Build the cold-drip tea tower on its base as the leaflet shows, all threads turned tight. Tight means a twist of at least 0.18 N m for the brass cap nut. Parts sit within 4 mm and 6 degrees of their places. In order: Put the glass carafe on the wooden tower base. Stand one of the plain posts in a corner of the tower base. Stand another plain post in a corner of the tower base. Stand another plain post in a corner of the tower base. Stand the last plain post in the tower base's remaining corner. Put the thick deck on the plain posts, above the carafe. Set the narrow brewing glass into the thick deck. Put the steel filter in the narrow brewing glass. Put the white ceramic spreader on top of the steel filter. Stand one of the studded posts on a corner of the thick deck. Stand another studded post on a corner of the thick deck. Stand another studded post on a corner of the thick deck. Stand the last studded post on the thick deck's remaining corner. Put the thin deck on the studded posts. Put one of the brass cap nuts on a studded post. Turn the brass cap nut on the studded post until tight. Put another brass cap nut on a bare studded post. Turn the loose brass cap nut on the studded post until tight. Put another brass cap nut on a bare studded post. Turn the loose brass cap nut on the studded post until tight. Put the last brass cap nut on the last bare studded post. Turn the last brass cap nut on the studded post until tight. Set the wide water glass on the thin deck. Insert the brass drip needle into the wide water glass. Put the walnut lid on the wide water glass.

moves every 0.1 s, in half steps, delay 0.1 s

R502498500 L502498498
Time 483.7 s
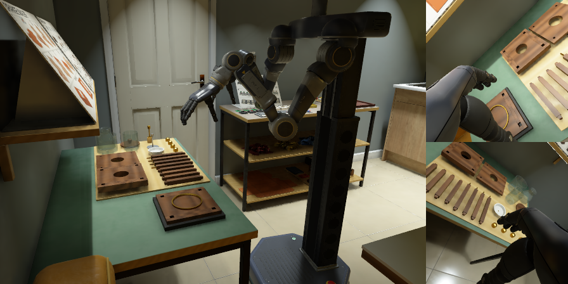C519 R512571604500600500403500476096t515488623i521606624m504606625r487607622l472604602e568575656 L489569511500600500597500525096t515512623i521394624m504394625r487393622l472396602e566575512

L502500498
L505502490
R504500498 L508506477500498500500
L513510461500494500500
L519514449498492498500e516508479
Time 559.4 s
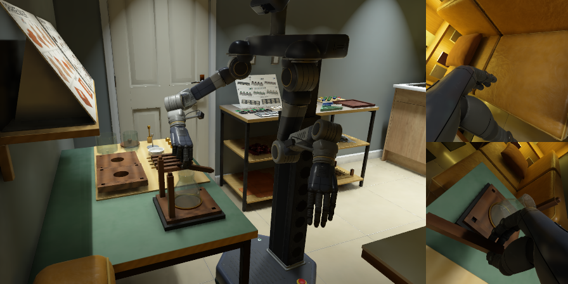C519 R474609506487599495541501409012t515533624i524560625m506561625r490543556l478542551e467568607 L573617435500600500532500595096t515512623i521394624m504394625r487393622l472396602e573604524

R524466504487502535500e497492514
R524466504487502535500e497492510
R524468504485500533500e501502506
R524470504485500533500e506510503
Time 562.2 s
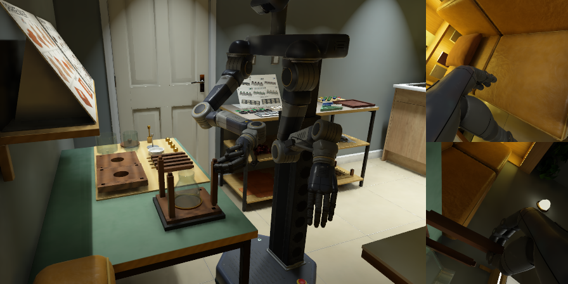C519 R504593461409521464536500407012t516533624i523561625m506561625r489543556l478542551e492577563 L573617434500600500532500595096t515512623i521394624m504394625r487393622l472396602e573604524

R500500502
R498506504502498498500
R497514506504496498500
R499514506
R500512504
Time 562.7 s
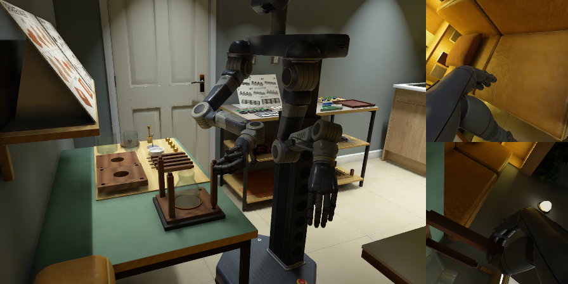C519 R504595461410522463538501407012t516533624i523561625m506561625r489543556l478542551e492578564 L573617434500600500532500595096t515512623i521394624m504394625r487393622l472396602e573604524

R500512504
R500512502
R500510502
R502510502
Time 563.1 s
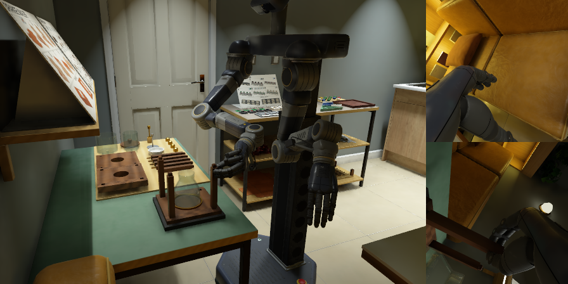C519 R504598461410522463538501408012t516533624i523561625m506561625r489543556l478542551e492579565 L573617434500600500532500595096t515512623i521394624m504394625r487393622l472396602e573604524

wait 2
Rt501515495i499492497m500493497
Rt500505498i500497499m500498499
Rt500499500i500501500m500501500
Rt500498500i500502500m500502500
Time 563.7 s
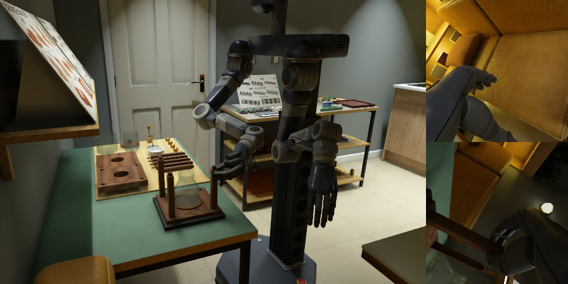C519 R504600461410522463538501408014t515532624i523561625m506561625r489543556l478542551e492579565 L573617434500600500532500595096t515512623i521394624m504394625r487393622l472396602e573604524

Rt500497500i500503500m500503500
Rt501496500i500504500m500504500
Rt500495500i500505500m500504500r500500503l500499502
Rm500503500r500499504l501497503
Rm500502500r500498507l500499504
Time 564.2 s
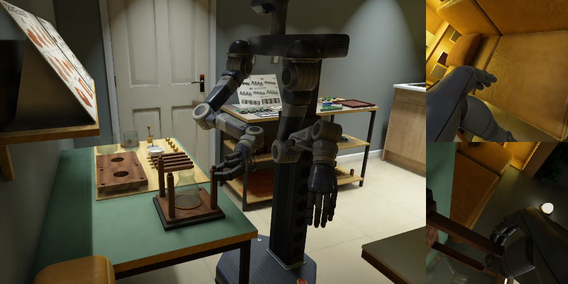C519 R504600461410522463538501408024t516527624i523566625m506566625r490542557l478541552e492579565 L573617434500600500532500595096t515512623i521394624m504394625r487393622l472396602e573604524

Ri501501500r500499504l500499502
Rr500501503l500500502
Rr500500502l501500502
Rr500500502
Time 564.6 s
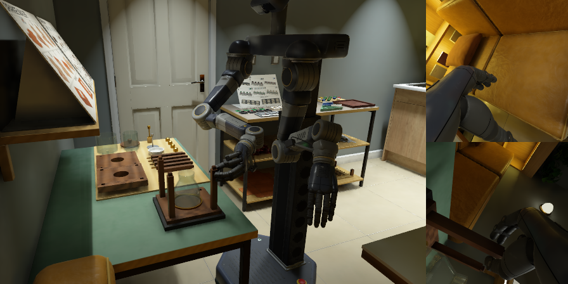C519 R504600461410522463538501408028t515525624i524568625m506568625r490541563l478539556e492579565 L573617434500600500532500595096t515512623i521394624m504394625r487393622l472396602e573604524

Rl501500502
Rr500500502
R502496504r500499502l500500502
R513484509t500505500i499498500m500499500r500499500l500500501
R523470516t499500500i499500500m500501500r500499500
R519464540500498500500m500500501
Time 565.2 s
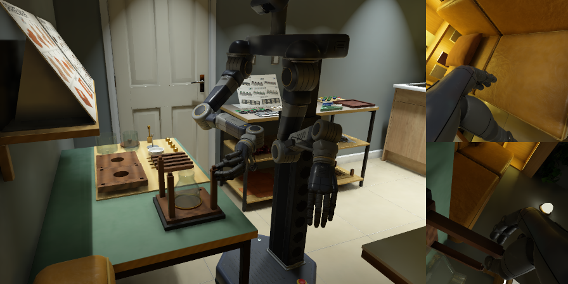C519 R506598462410522463538501408025t515527624i523568625m506567625r490540566l478539559e492579565 L573617434500600500532500595096t515512623i521394624m504394625r487393622l472396602e573604524

R506464565t500498500e475508534
R488474585i501500500e467514557
R473486598500502498500e467520581
R465492603502502496500e467520595
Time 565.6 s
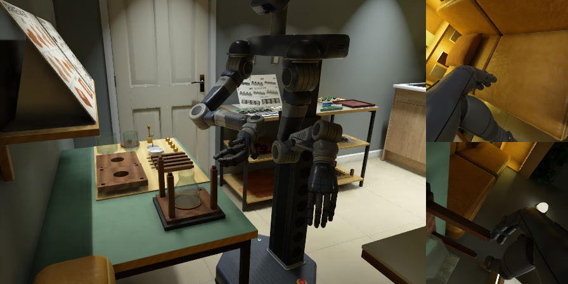C519 R506592474410522462539501408027t515526624i523568625m506568626r490540566l478539559e488581573 L573617434500600500532500595096t515512623i521394624m504394625r487393622l472396602e573604524

R461496603505502494500e467512599
R453500598507502487500e467502605
R448506594510502477500e466488607
R447510582513502469500e467478601
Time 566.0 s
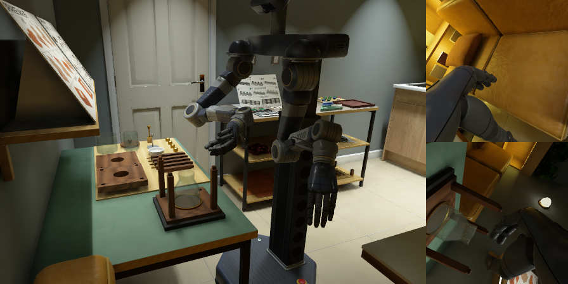C519 R498591496412529463539502408027t515526624i524568625m506568626r490540566l478539559e480583595 L573617434500600500532500595096t515512623i521394624m504394625r487393622l472396602e573603524

R448514570513502465500e472468592
R451516558515502465500
R454518548515502465500
R456518540515502465500
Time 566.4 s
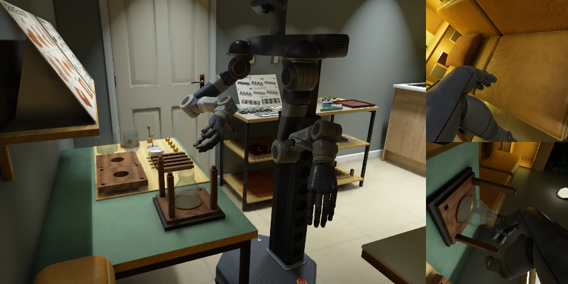C519 R485595513424556468539501408027t515526624i524568625m506568626r490540566l478539559e473574620 L573617435500600500532500595096t515512623i521394624m504394625r487393622l472396602e573604524

R457518536515502465500
R457518534513502465500
R457520532513502465500
R459520532515500465500
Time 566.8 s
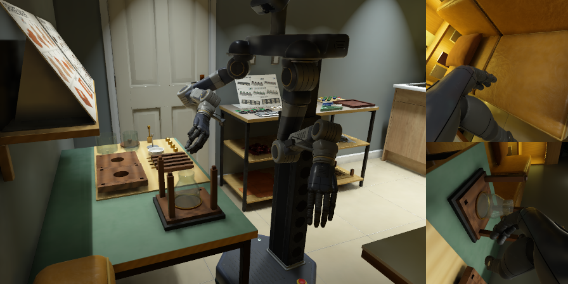C519 R476600521441577476538500408027t515526624i524568625m506568626r490540566l478539559e468562631 L573617435500600500532500595096t515512623i521394624m504394625r487393622l472396602e573604524

R459520532515500463500
R457520532513502463500
R457520532513502465500
R457520532513500465500
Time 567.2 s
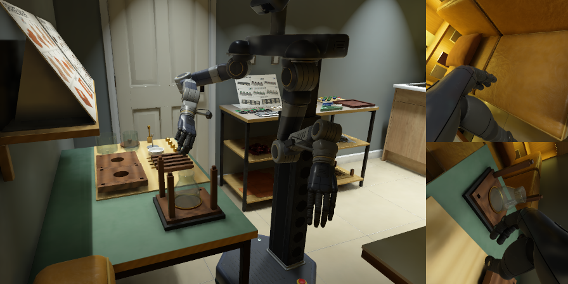C519 R468605528461591484538500407027t515526624i524568625m506568626r490540566l478539559e465550635 L573617435500600500532500595096t515512623i521394624m504394625r487393622l472396602e573604524

R457520530513502465500
R457520530513502465500
R459522531515500463500
R459522531515500463500
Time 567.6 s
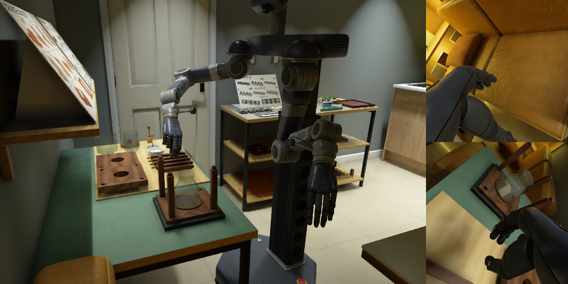C519 R459610535486599494537500407027t515526624i524568625m506568626r490540566l478539559e465547636 L573617435500600500532500595096t515512623i521394624m504394625r487393622l472396602e573604524

R461524531513500465500e494518473
R461534529513500469500e493518465
R466544525512500473500e494522459
R480544516508500483500e497522468
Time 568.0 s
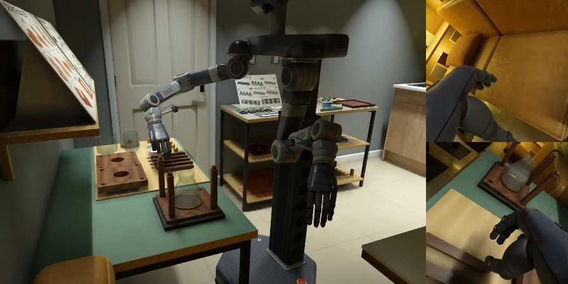C519 R450616542512599505537500407027t515526624i524568625m506568626r490540566l478539559e464552631 L573617435500600500532500595096t515512623i521394624m504394625r487393622l472396602e573603524

R491538507503500492500e500520478
R498522504
hold
hold
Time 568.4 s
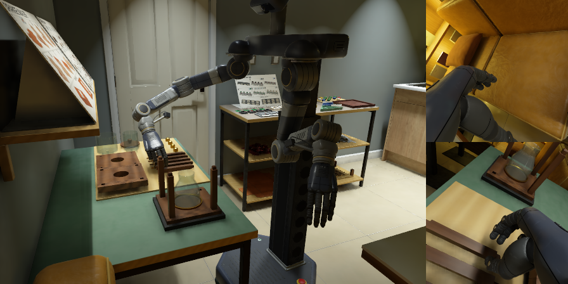C519 R448624544521597508537499407027t515526624i524568625m506568626r490540566l478539559e464556626 L573617435500600500532500595096t515512623i521394624m504394625r487393622l472396602e573604524

hold
hold
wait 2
R502500498
hold
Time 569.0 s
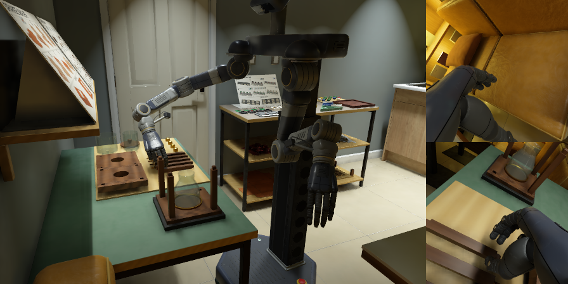C519 R447624544521598508537500407027t515526624i524568625m506568626r490540566l478539559e464556626 L573617435500600500532500595096t515512623i521394624m504394625r487393622l472396602e573604524

hold
hold
R504508502
R504520502502502500500
R502524502
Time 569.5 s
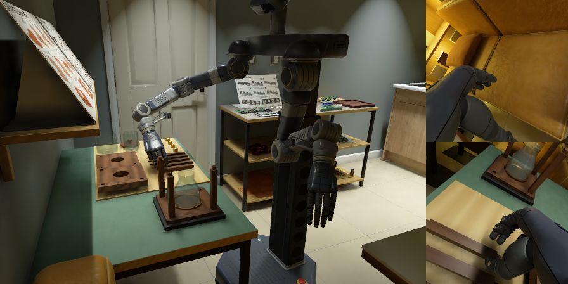C519 R448625544521598508537500407027t515526624i524568625m506568626r490540566l478539559e464556626 L573617435500600500532500595096t515512623i521394624m504394625r487393622l472396602e573604524

R502522500
R504518500
R504516500
R502510502
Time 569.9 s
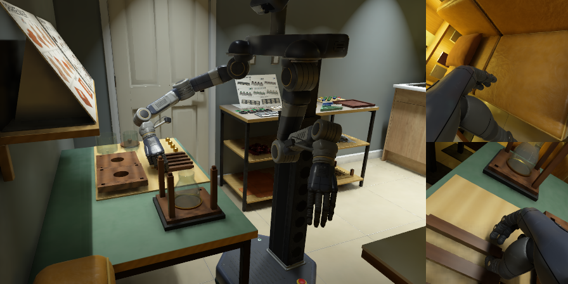C519 R448630544521597509536500407027t515526624i524568625m506568626r490540566l478539559e465559624 L573617435500600500532500595096t515512623i521394624m504394625r487393622l472396602e573604524

hold
hold
Rt500504500i500496500m500495499
Ri500495500m500494499
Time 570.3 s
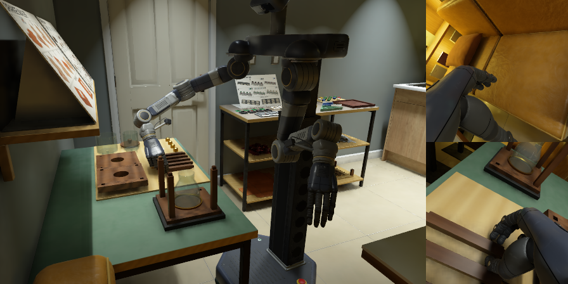C519 R448632544521597509536501407027t515526624i524568625m506568626r490540566l478539559e465560624 L573617435500600500532500595096t515512623i521394624m504394625r487393622l472396602e573604524

Rt500504500i500495500m500494500
Rt500504500i500495500m500496500
Ri500495500m500495500
Rt500499500i500495500m500499500
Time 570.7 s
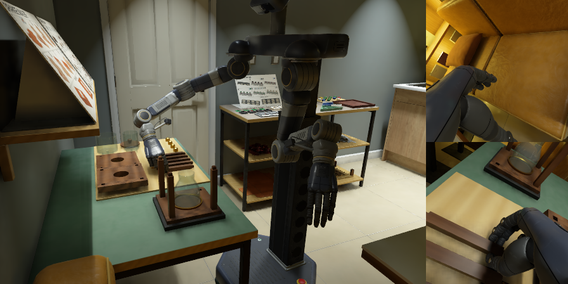C519 R448632544521597509536501407016t515530624i524562626m506561626r490540566l478539559e465560624 L573617435500600500532500595096t515512623i521394624m504394625r487393622l472396602e573604524

Rt500503499i499498499m500498499
R502500500t501513496i499496498m500495497r500501498l501500499
Rt502521493i498493497m499492496r500500497l501500497
Rt502522493i498491497m499491496r500500497
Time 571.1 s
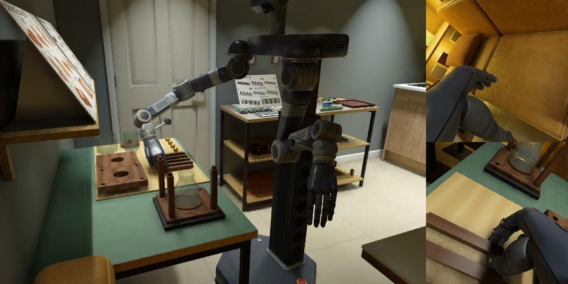C519 R448632544521597509536501407014t515531624i524560625m507560625r490540565l479539558e465560624 L573617435500600500532500595096t515512623i521394624m504394625r487393622l472396602e573604524

Rr500500497l501500498
Ri499490497r500500497l501500498
Rl500500498
Rr500500497l500500498
hold
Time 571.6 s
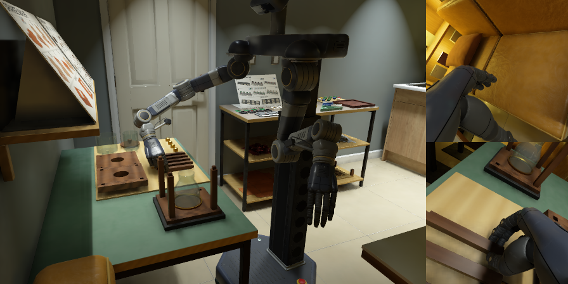C519 R448632544521597509536500407012t515532624i524560625m506560625r490540560l479540555e465560624 L573617435500600500532500595096t515512623i521394624m504394625r487393622l472396602e573604524

R502496500m500490496r500501497l500501498
R502480500
R502460500e493478509
R510442495495500508500r500501499l500501499e494468524
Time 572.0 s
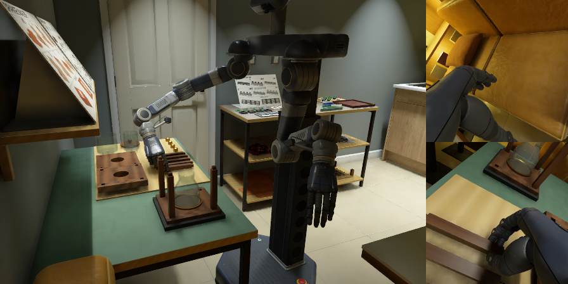C519 R448629544521597509536501407012t515532624i524560625m507560625r490541557l478540552e465559625 L573617435500600500532500595096t515512623i521394624m504394625r487393622l472396602e573604524

R519434488493500515500e497464534
R528442482490500525500
R532454477489500531500r500501499l500501499
R535460473487500531500
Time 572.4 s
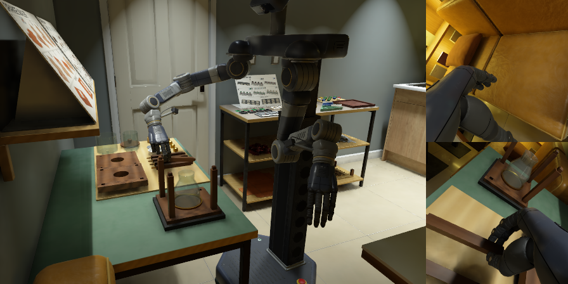C519 R452617541506600503536500407012t515532624i524560625m507560625r490541557l478541552e464552631 L573617435500600500532500595096t515512623i521394624m504394625r487393622l472396602e573604524

R537464473487500531500
R536468475487500533500e497464514
R536468475487500533500
R536468475487500533500
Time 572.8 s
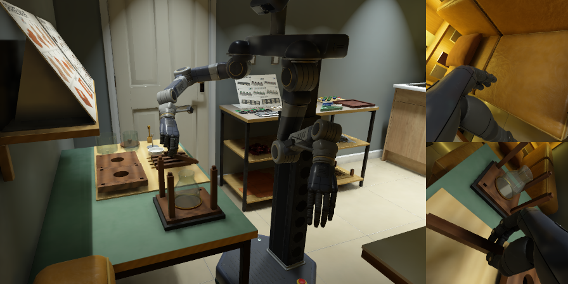C519 R458609534481598494536501407012t515532624i524560625m507560625r490542556l478542551e464545636 L573617435500600500532500595096t515512623i521394624m504394625r487393622l472396602e573604524

R537470473487500531500
R537472473487500531500
R537472473487500533500
R537472473485500533500
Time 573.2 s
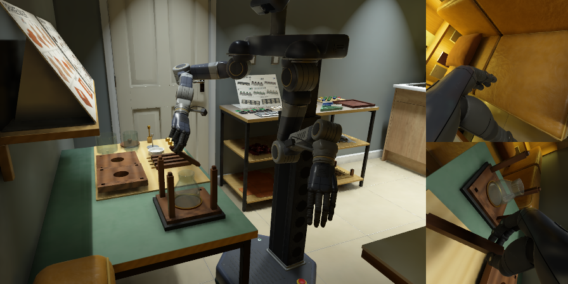C519 R466601527455588483536501407012t515532624i524560625m507560625r490542556l478542551e463543634 L573617435500600500532500595096t515512623i521394624m504394625r487393622l472396602e573604524

R534474475485500533500
R532476475487500535500
R533476473487500535500
R533478473487500535500e510552461
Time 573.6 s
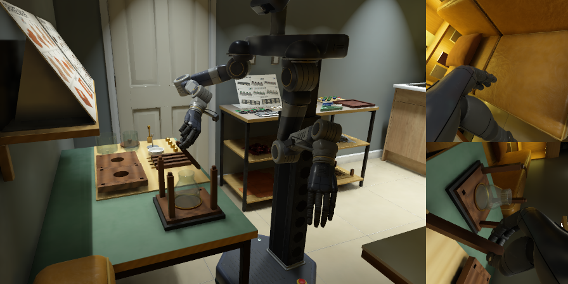C519 R472596522437574476536500407012t515532624i524560625m507560625r490542556l478542551e465554631 L573617435500600500532500595096t515512623i521394624m504394625r487393622l472396602e573604524

R533480473487500535500
R533482473487500533500
R535482473487500533500
R535484469487500535500
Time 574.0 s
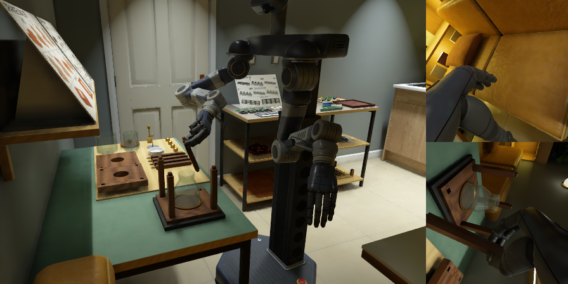C519 R478591515421554470536500407012t515532624i524560625m507560625r490542556l478542551e468566622 L573617435500600500532500595096t515512623i521394624m504394625r487393622l472396602e573604524

R535490463487500533500
R538498455489500529500
R539506447490500525500e523532426
R535514445492500519500e522524432
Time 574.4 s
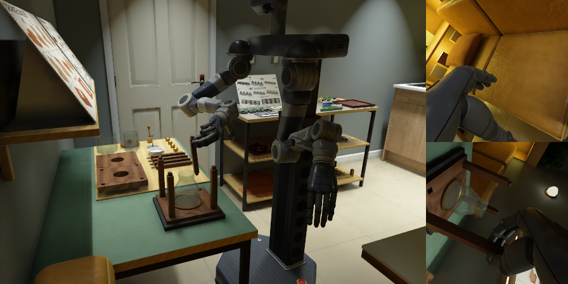C519 R486589504411529466536500407012t515532624i524560625m507560625r490542556l478542551e473577605 L573617435500600500532500595096t515512623i521394624m504394625r487393622l472396602e573604524

R529518450495500512500e523520442
R522518460497500506500
R515516471
R507508485
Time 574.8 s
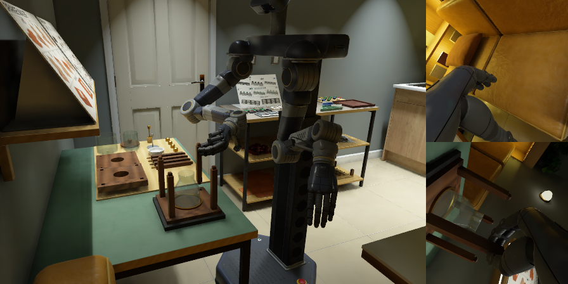C519 R491593495409523466535500406012t515532624i524560625m507560625r490542556l478542551e477580596 L573617434500600500532500595096t515512623i521394624m504394625r487393622l472396602e573604524

hold
hold
hold
hold
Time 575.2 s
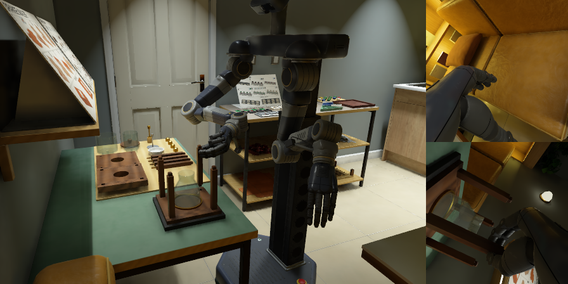C519 R491594494409523466535500406012t515532624i524560625m507560625r490542556l478542551e478581594 L573617434500600500532500595096t515512623i521394624m504394625r487393622l472396602e573604524

Rt503519493i498490496m498489495r499501500
hold
R502498504
hold
hold
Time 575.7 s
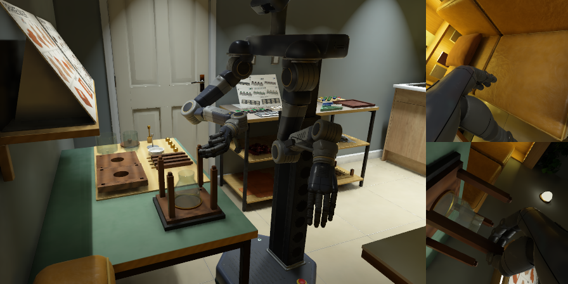C519 R491593494409523466535500406012t516532624i524560625m505559625r490543556l478542551e478581594 L573617434500600500532500595096t515512623i521394624m504394625r487393622l472396602e573604524

hold
R500506502502496502500
R500512502506492505500
R500514504
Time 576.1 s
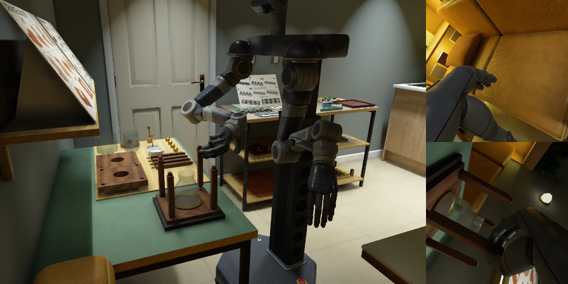C519 R491594494409522464537501407012t516532624i524560625m505559625r490543556l478542551e477580594 L573617434500600500532500595096t515512623i521394624m504394625r487393622l472396602e573604524

R502514504502496500500
R502514502t501520494m500491496
R502514502
R502514502
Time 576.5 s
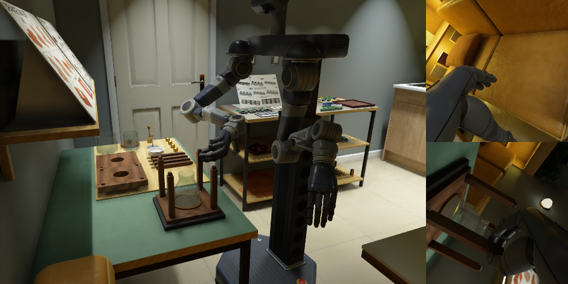C519 R491598494410522462540503408012t516532624i524560625m506559625r490543556l478542551e476580596 L573617434500600500532500595096t515512623i521394624m504394625r487393622l472396602e573604524

R500512502
R500506502
hold
hold
Rt501515495i499493498m500493497
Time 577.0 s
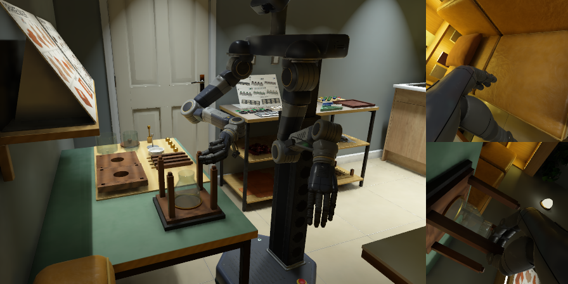C519 R491600494410522462540503408013t515531624i524560625m506560625r490543556l478542551e477581596 L573617434500600500532500595096t515512623i521394624m504394625r487393622l472396602e573604524

Rt500505499i499497499m500498499
Rt500499500i500501500m500501500
Rt500498500i500502500m500502500
Rt500497500i500503500m500503500
Rt500496500i500504500m500504500
Rt500496500i500506500m500506500r500498503l501498503
Rr501497504l501497504
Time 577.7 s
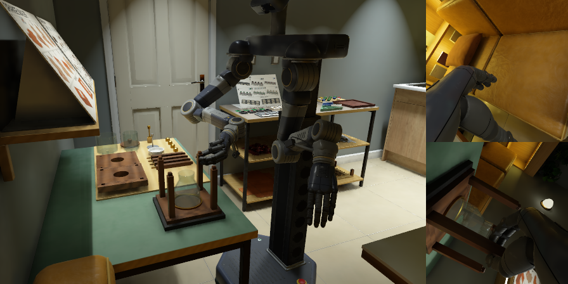C519 R491600494410523462540503408020t515528625i524563625m506563625r490543556l478542551e477581596 L573617434500600500532500595096t515512623i521394624m504394625r487393622l472396602e573604524

Rr500498506l500499504
Rl500499502
Rl500500502
Rr500500502
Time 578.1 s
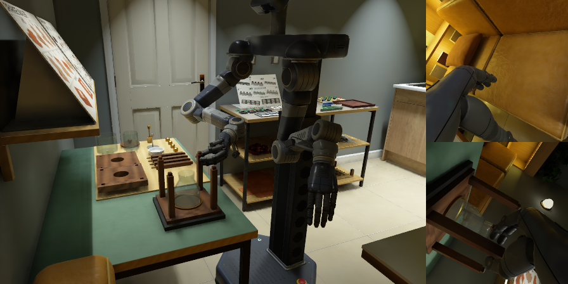C519 R491600494410523462540503408027t515525625i524568625m506568625r490540562l478540555e477581596 L573617434500600500532500595096t515512623i521394624m504394625r487393622l472396602e573604524

Rr500500502l501500502
Rr500500502
Rr500500502l500500502
R504496502t500497500i500504500m500504500l500500502
R513484507t500488500i500512500m500513500
R523472514t500480500i500520500m500520500
